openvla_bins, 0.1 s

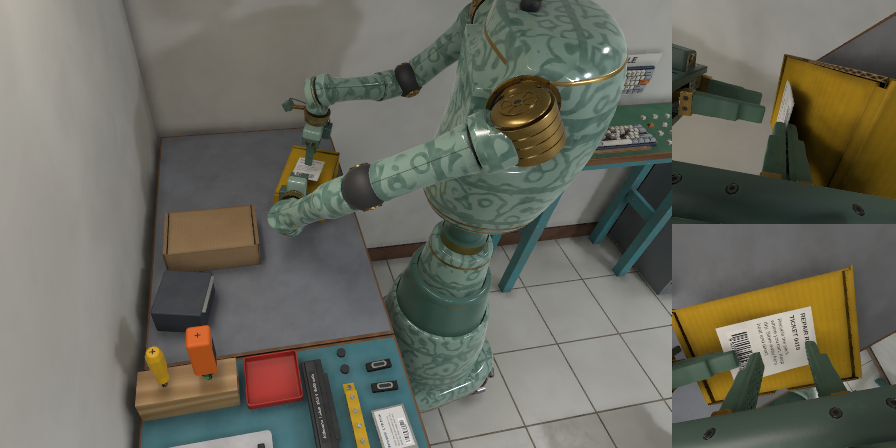R -71 -195 1382, -16 67 72, 16 -70 69, 46. L -88 -126 1355, 15 -54 83, -10 82 56, 0. Base. Camera 990, 6 -69 -72

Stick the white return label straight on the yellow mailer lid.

127 132 135 128 128 128 107 128 128 128 128 128 128 0 128 128 128
